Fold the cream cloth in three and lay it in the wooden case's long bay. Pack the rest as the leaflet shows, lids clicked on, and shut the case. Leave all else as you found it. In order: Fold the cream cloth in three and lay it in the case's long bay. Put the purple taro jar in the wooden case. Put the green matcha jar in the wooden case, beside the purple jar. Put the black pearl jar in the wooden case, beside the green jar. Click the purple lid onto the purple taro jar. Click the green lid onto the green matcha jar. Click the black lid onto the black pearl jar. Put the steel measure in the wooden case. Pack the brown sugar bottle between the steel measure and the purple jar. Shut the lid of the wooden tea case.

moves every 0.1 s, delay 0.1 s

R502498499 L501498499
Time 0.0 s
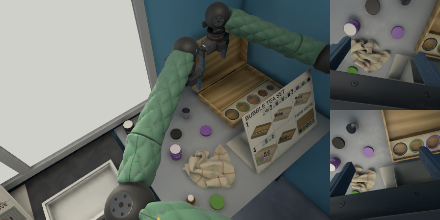C551 R537660438500600500582500557110e653654424 L506667401500600500582500557110e471627281

R501497499 L502497499
R501493499e494494500 L502493499e505497506
R501487499e495488500 L502487499e505491506
R502480499e495482500 L501480499e505486506
R502477498e494480500 L501477499e505484506
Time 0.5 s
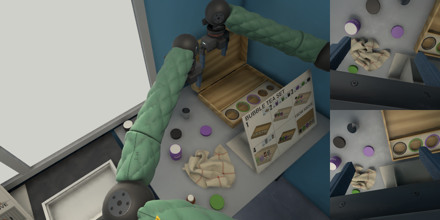C551 R537657439500600500582500557110e653652424 L506664401500600500582500557110e470625281

R501474498e493478500 L502474499e505482506
R501475499e493477500 L502474499e505482506
R501478500e494478500 L501477499e505482506
R501479500e495479500 L501479500e505483506
R501479499e495480500 L502480500e505484506
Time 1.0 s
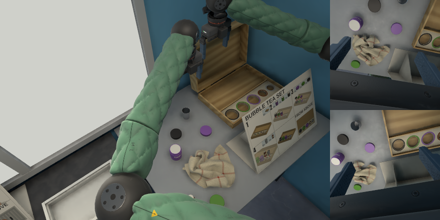C551 R537644439500600500582500557110e653640424 L506651401500600500582500557110e470613280

R502481498e495482500 L502481499e505485506
R502481499e494481500 L502480499e505485506
R502480499e494481500 L502480499e505485506
R501480499e494481500 L502480499e505485506
R501481499e494481500 L501480499e505486506
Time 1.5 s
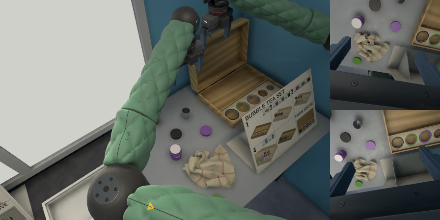C551 R537634439500600500582500557110e653630424 L506641401500600500582500557110e470603281

R501481499e494481500 L501481499e505486506
R502481498e494482500 L501481499e505486506
R502480499e494482500 L502480499e505485506
R501482499e494482500 L502481499e506486506
R501482499e494481500 L502481499e506486506
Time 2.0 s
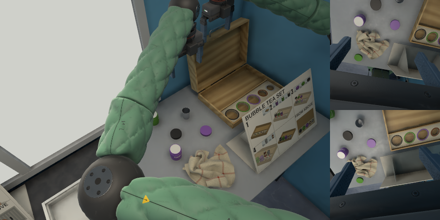C551 R537625439500600500582500557110e653621424 L506632401500600500582500557110e470594280

R502481498e494481500 L502481499e505485506
R502479499e494481500 L502480499e505485506
R501481499e493482500 L501481499e506486506
R501483499e494482499 L501483499e506486506
R501487499e495483499 L502487499e506487506
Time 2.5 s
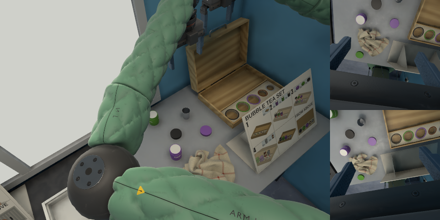C551 R537615438500600500582500557110e653611424 L506622401500600500582500557110e470584280

R502492499 L502492499
hold
hold
hold
hold
